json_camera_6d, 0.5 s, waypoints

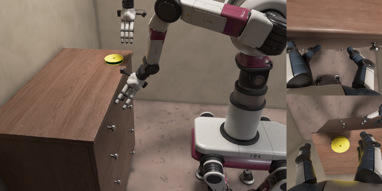R -73 -323 1330, 2 83 55, -15 55 -82, 126, tips 0 -76 145, 23 74 147, 0 74 147, -23 74 147. L -94 -13 1263, -55 54 63, 22 -64 74, 71, tips 0 45 145, 23 -104 128, 0 -44 147, -23 -102 129. Camera 755, -2 -84 -55
{"right": {"position": [-0.073, -0.323, 1.330], "rotation": [0.989, 0.064, -0.133, -0.146, 0.547, -0.824], "gripper": 0.126, "thumb": [0.000, -0.076, 0.145], "index": [0.023, 0.074, 0.147], "middle": [0.000, 0.074, 0.147], "ring": [-0.023, 0.074, 0.147]}, "left": {"position": [-0.094, -0.013, 1.263], "rotation": [-0.806, -0.545, -0.229, 0.221, -0.638, 0.738], "gripper": 0.071, "thumb": [0.000, 0.045, 0.145], "index": [0.023, -0.104, 0.128], "middle": [0.000, -0.044, 0.147], "ring": [-0.023, -0.102, 0.129]}}

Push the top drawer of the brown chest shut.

{"right": {"position": [-0.074, -0.322, 1.330], "rotation": [0.989, 0.063, -0.133, -0.145, 0.547, -0.824], "gripper": 0.126, "thumb": [0.000, -0.076, 0.145], "index": [0.023, 0.074, 0.147], "middle": [0.000, 0.074, 0.146], "ring": [-0.023, 0.074, 0.147]}, "left": {"position": [-0.099, -0.015, 1.262], "rotation": [-0.800, -0.565, -0.205, 0.256, -0.629, 0.734], "gripper": 0.076, "thumb": [0.000, 0.049, 0.145], "index": [0.023, -0.111, 0.118], "middle": [0.000, -0.047, 0.147], "ring": [-0.023, -0.102, 0.129]}}
